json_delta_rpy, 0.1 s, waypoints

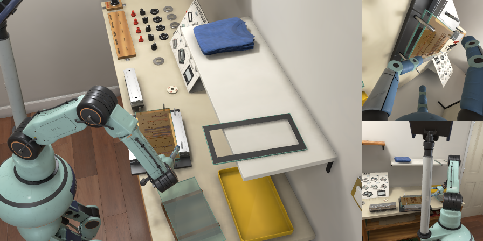R 432 -63 107, 7 79 -61, 5 60 80, 99, tips 0 -8 147, 71 41 147, -71 41 147. Base. Camera 296 -1136 1491, 14 67 -73, 97 -24 -3

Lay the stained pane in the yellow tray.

{"arm": {"position": {"x": 1.6, "y": 6.9, "z": -37.5}, "rotation": {"roll": 0.4, "pitch": -0.1, "yaw": 0.6}, "grip": 0.69, "index": {"index_x": -0.4, "index_y": -0.5, "index_z": -0.5}, "middle": {"middle_x": 0.2, "middle_y": -0.7, "middle_z": -0.4}}, "base": {"forward": 0.0, "left": -0.5, "turn_left": 0.0}}
